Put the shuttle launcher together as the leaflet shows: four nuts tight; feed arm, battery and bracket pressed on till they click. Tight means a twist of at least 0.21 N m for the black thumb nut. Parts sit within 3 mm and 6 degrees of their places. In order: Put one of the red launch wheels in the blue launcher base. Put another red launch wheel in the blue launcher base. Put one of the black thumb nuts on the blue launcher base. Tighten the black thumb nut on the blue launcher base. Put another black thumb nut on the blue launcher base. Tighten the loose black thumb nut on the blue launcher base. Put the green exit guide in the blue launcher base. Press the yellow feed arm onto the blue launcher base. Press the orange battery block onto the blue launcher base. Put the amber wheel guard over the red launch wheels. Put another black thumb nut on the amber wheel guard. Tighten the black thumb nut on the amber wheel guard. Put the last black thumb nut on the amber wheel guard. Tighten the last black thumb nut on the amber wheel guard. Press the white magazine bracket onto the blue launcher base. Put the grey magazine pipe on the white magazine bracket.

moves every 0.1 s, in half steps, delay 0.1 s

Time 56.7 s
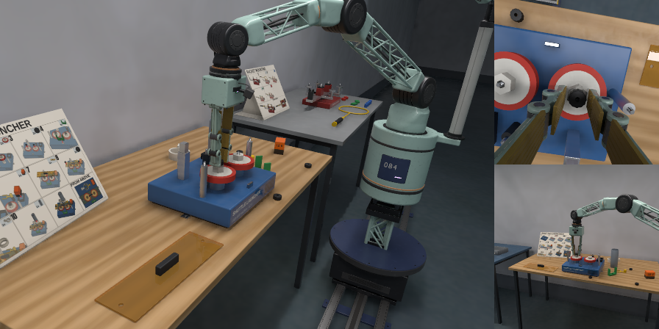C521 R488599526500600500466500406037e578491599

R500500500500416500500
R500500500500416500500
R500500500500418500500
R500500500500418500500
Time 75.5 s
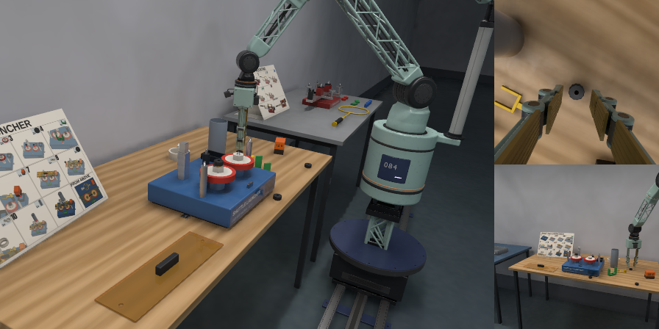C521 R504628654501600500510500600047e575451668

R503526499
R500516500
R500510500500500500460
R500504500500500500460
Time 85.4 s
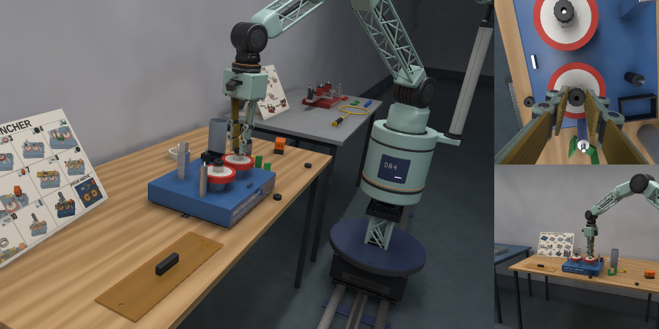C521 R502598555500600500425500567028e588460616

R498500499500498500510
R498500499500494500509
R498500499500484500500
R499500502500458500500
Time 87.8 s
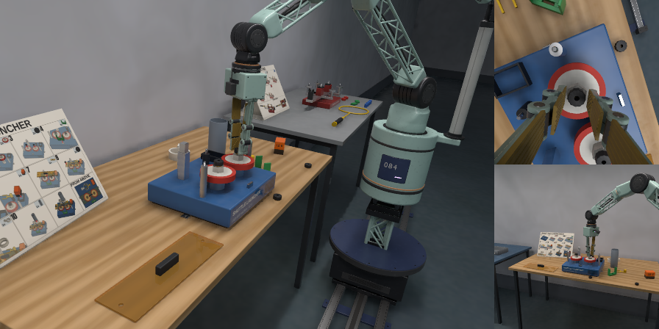C521 R502598555500600499562500422037e588460617

R500500500502416501500
R500500500500416500500
R499500502500416500500
R500500500500418500500
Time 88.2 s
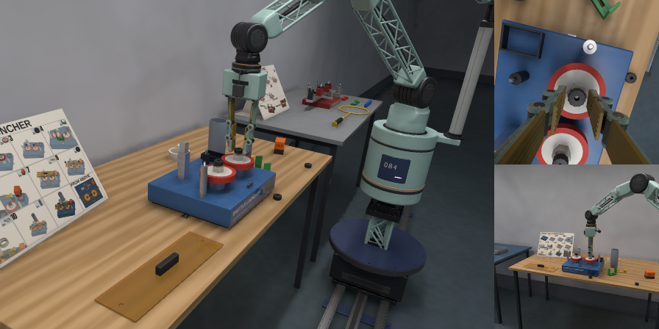C521 R502598555500600500596500472037e588460616

R501500498500418500500
R500500500500416500500
R500500500500416500500
R500500500500418500500
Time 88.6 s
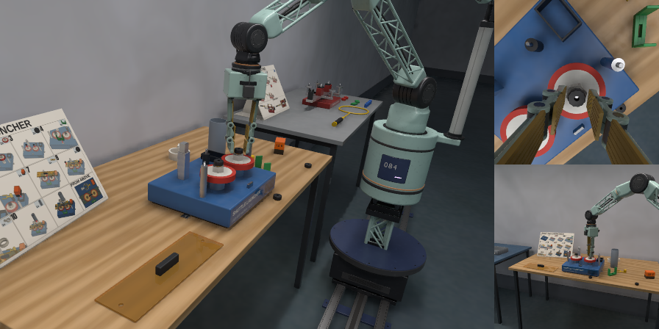C521 R502598555500600500594500533037e588460616

R500500500500418500500
R500500500500416500500
R500500500500416500500
R500500500500416500500
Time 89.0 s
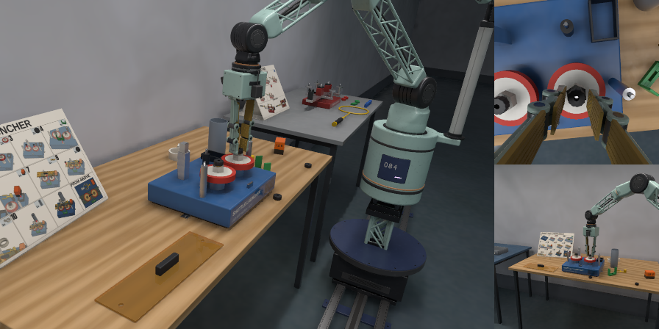C521 R502598555500600500558500581037e588460616

R500500500500416500500
R500500500500416500500
R500500500500418500500
R500500500500418500500
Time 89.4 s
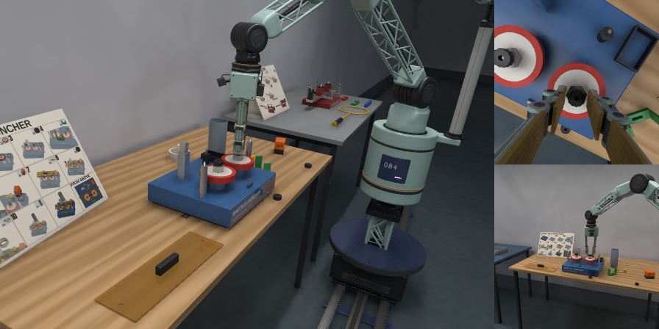C521 R502598555500600500501500600037e588460616

R500500500500426500500
R500500500500456500500
hold
hold
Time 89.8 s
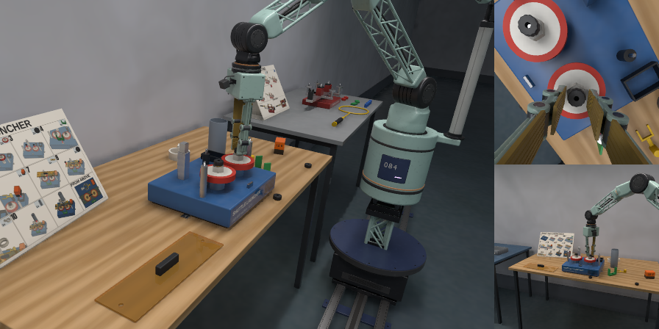C521 R502598555500600500459500591037e588460616

R500500500500508500463
R500500500500518500500
R500500500500544500500
R500500500500568500500
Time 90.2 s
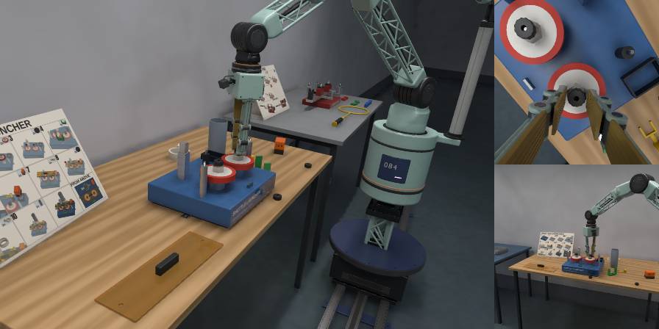C521 R502598555500600500468500595030e588460616

R499500502500582500500
R499500502500584500500
R500500500500584500500
R500500500500584500500
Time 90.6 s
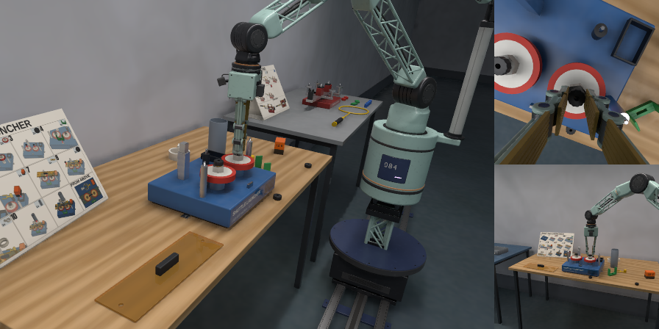C521 R502598555500600500526500596028e588460616

R500500500500584500500
R500500500500584500500
R500500500500584500500
R500500500500584500500
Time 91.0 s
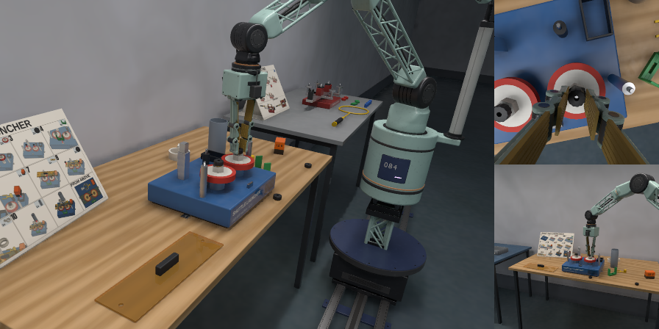C521 R502598555500600500577500563028e588460616

R499500502500584500500
R499500502500584500500
R500500500500584500500
R500500500500584500500
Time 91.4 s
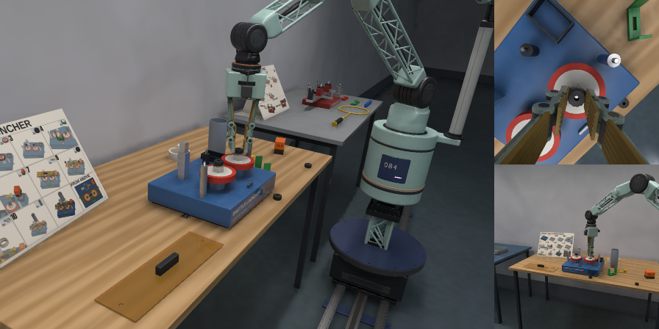C521 R502599555500600500600500507028e588460616

R500500500500582500500
R500500500500584500500
R500500500500584500500
R499500502500584500500
